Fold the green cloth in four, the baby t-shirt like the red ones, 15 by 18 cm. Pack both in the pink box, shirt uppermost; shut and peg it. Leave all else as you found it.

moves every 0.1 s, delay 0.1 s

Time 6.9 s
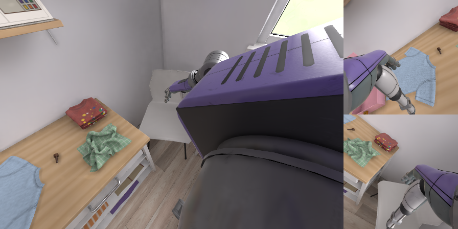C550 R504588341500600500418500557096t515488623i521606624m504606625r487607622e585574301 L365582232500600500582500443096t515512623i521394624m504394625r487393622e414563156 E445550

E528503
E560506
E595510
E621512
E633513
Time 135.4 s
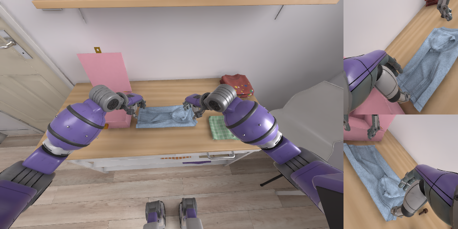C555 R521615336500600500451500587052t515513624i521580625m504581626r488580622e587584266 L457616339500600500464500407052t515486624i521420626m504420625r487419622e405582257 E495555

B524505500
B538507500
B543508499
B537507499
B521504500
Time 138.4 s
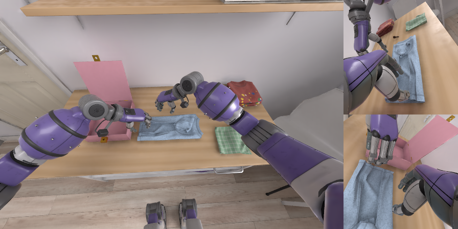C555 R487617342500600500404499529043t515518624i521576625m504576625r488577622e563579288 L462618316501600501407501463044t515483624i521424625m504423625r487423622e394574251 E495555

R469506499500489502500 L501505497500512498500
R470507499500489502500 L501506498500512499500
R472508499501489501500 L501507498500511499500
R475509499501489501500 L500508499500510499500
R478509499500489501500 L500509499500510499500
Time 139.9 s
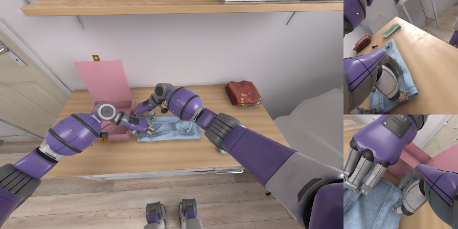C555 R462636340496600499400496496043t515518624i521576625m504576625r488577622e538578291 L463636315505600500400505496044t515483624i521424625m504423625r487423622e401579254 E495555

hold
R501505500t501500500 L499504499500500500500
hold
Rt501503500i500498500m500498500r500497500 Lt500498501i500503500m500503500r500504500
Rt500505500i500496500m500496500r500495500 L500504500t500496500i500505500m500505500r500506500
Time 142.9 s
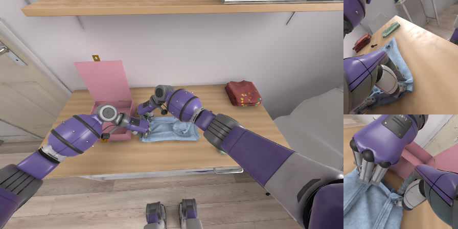C555 R462636340496600500400496496001t515534624i521550625m506550625r488547622e537578291 L463637315505600501400505496001t514467624i521451625m502451625r487453622e400579254 E495555

Ri497475487
R501504499m498487493 Li496527485
hold
Rt506543477i497474486m499486493
hold
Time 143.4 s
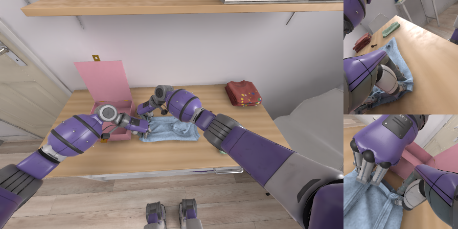C555 R462636340495600500400495496000t515534624i521549625m503549625r488547622e537579291 L463637315505600501400505496001t514466624i522450626m504450625r487452622e401579254 E495555

hold
Rt506544476i497474485m502487493
hold
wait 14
R502500500 L500500499
R502496500 L501496499
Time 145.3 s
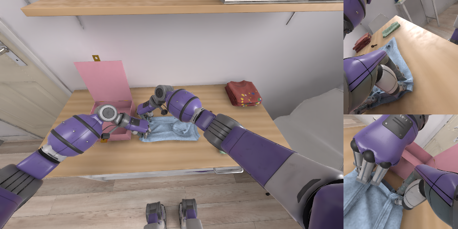C555 R462636340496600500400496496000t515535624i521550625m503548625r488547622e538579291 L463636315505600500400505496001t514466624i522450626m504450625r487452622e400579254 E495555

R502492500m502486492 L502491499
R503488500 L502488500
R504486501500500501500 L503486500500500501500
R504486501500500502500 L504486500500500502500
R505486501500500503500 L506485501500500503500
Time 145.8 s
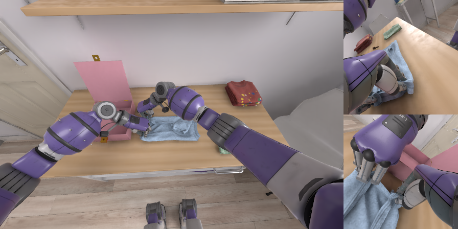C555 R464630340494600500400494496000t515537624i521550626m505547625r488547622e541578291 L464630315504600500400504496001t514466624i522450626m504450625r487453622e399578255 E495555

R506486500499500503500 L506485501499500503500
R507487501499500503500 L507486500499500502500
R506488500 L507489500500500502500
R506490500500500502500 L507491500500500502500
R505492500500500502500 L506492501500500502500
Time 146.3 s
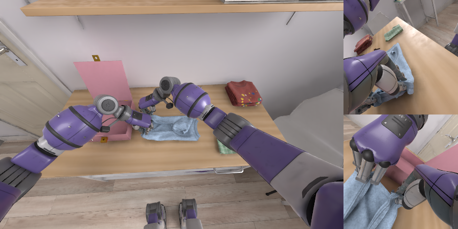C555 R467623340490599500401490496000t515537624i521550626m505547625r488547622e546579291 L467624315499600500400499496001t514466624i522450626m504450625r487453622e400576258 E495555

R503496501 L504495501
L501498500
hold
hold
hold
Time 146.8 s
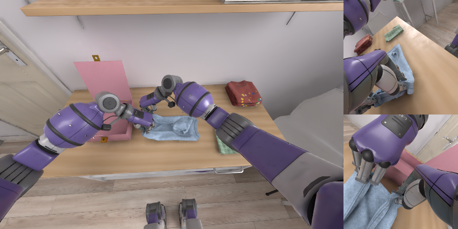C555 R467622340489599499401489496000t515537624i521550626m505547625r488547622e547579291 L468622315498600500400498496001t514466624i522450626m504450625r487453622e400576259 E495555

hold
L500501499
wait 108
R504497500 L503497500500500501500
R507494500500500501500 L507494500500500503500
R510492501 L510492500500500504500
R509492500 L510492500499501504500
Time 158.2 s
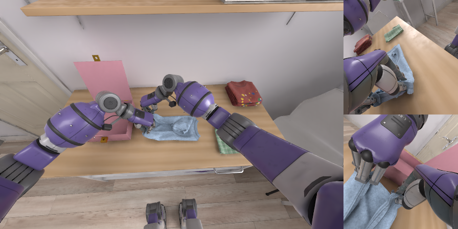C555 R469621340488599500401488496000t515537624i521550626m505548625r488547622e550579291 L470621315496600500400496496001t514466624i522450626m504450625r487453622e402576261 E495555

R510492501499501501500 L511492500499501503500
R510492501 L511492501500500503500
R512493501e513497501 L512493501500500504500
R512493500500500501500 L513493500500501504500
R514494501 L515493500500501504500
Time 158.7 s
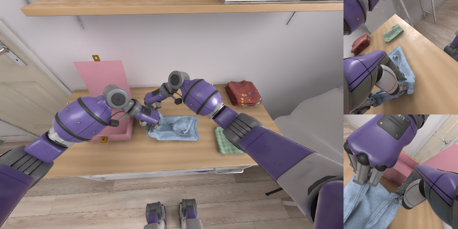C555 R475617340487599499401487497000t515537624i521550626m505548625r488547622e555578291 L475617315489599499401489497001t514466624i522450626m504450625r487453622e406576267 E495555

R515494501500501502500 L515494500499501504500
R516494501499501503500 L516494501499500504500
R517494501499500504500 L517494501500500505500
R519494501500500505500 L519494501500500505500
R519495501500500505500 L520494501500500505500
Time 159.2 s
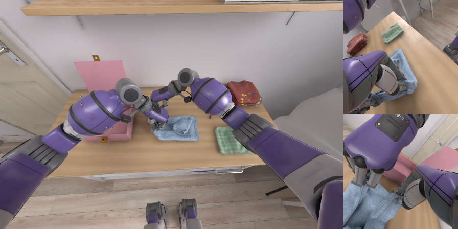C555 R483613341482598499402482498000t515537624i521550626m505548625r488547622e563579289 L484614315481598499402481498001t514466624i522450626m504450625r487453622e414575274 E495555

R520496501499500505500 L520495500499500505500
R520498501499499505500 L520497501500500505500
R521500501500500505500 L521500501500500505500
R521502501500500505500 L521502501500500505500
R521504500499500506500 L521504500499500505500
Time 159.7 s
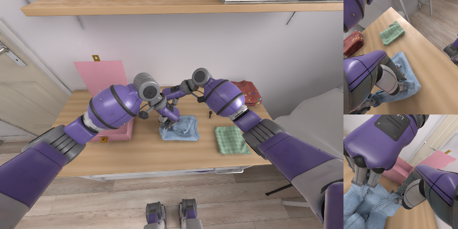C555 R493612341473596498404473498000t515537624i521550626m505548625r488547622e570580285 L494612316473596498404473498001t514466624i522450626m504450625r487453622e425575281 E495555

R521506501499500506500 L521506500500500506500
R520508500499500505500 L520507500500500506500
R519509501500500504500 L519508501500500505500
R518509501500500505500 L517509501500500504500
R516509500499500505500 L516509500500500504500
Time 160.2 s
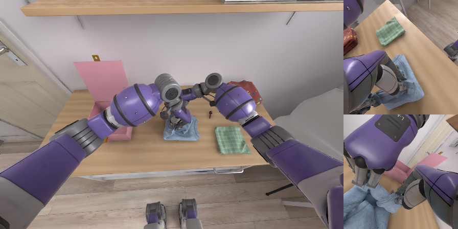C555 R503615342464593498407464498000t515537624i521550626m505548625r488547622e575582280 L504616316463593497407463498001t514466624i522450625m504450625r487453622e437575285 E495555

R514509500499500504500 L514508500500500504500
R514509501500500503500 L514509500500500504500
R513510501500500503500 L513509500500500504500
R512510500499500504500 L512510500500500504500
R510510500499500504500 L510510500500500503500
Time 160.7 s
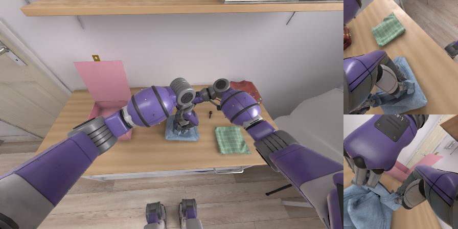C555 R510620342457590497410457498000t515537624i521551626m505548625r488547622e576583278 L511620316457590497410456498001t514466624i522450625m504450625r487453622e446574287 E495555

R509510500500500503500 L509510501500500503500
R508510500500500502500 L509510500500500503500
R508510500500500503500 L508510500500500503500
R508511501500500503500 L508510500500500503500
R507510500500500502500 L507509500500500502500
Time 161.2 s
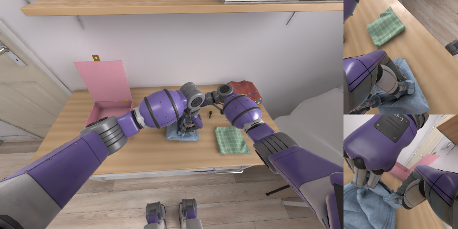C555 R515625342451587497413451499000t515537624i521551626m505548625r488547622e575584277 L515625316451587496413451498001t514466624i522450625m504450625r487453622e453574287 E495555

R504506500 L504506500500500501500
R501502500
hold
hold
hold
